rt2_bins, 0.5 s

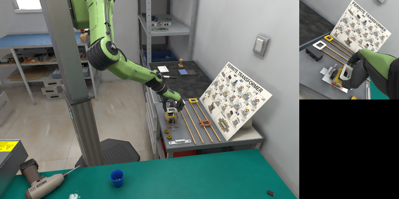R 280 -439 937, 1 -1 -100, 89 -45 1, 52, tips 15 13 124, 24 80 126, 6 80 125, -10 38 62. Base. Camera -253 -1058 1519, 45 71 -54, 84 -54 -1

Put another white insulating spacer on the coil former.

0 127 131 121 128 128 132 157 128 128 128 128 128 128 128 128 128 128 128 128 128 128 128
